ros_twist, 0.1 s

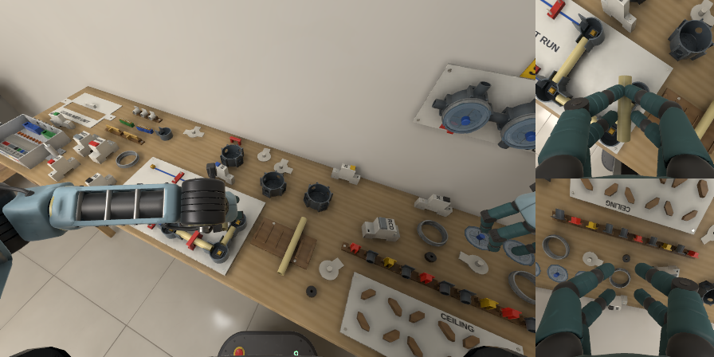R 299 -438 1072, -1 0 -100, 17 99 0, 23, tips 19 -19 131, 19 20 131, -19 20 131, -19 -20 131. L 415 110 976, 45 6 -89, 14 -99 1, 0, tips 19 6 130, 19 -7 130, -19 -16 130, -19 15 131. Base. Head 0 52. Camera 128 -2 1476, 61 0 -79, 0 -100 0

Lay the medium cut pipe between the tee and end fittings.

right_twist: {linear: {x: 0.000, y: 0.000, z: 0.000}, angular: {x: 0.00, y: 0.00, z: 0.00}}
right_gripper: {position: 0.023}
right_thumb: {thumb_x: 0.000, thumb_y: 0.000, thumb_z: 0.000}
right_index: {index_x: 0.000, index_y: 0.000, index_z: 0.000}
right_middle: {middle_x: 0.000, middle_y: 0.000, middle_z: 0.000}
right_ring: {ring_x: 0.000, ring_y: 0.000, ring_z: 0.000}
left_twist: {linear: {x: 0.031, y: 0.268, z: 0.000}, angular: {x: -0.01, y: -0.02, z: 1.20}}
left_gripper: {position: 0.000}
left_thumb: {thumb_x: 0.000, thumb_y: 0.000, thumb_z: 0.000}
left_index: {index_x: 0.000, index_y: 0.000, index_z: 0.000}
left_middle: {middle_x: 0.000, middle_y: 0.000, middle_z: 0.000}
left_ring: {ring_x: 0.000, ring_y: 0.000, ring_z: 0.000}
cmd_vel: {linear: {x: 0.000, y: 0.000}, angular: {z: 0.00}}
head: {pan: 0.00, tilt: 0.00}
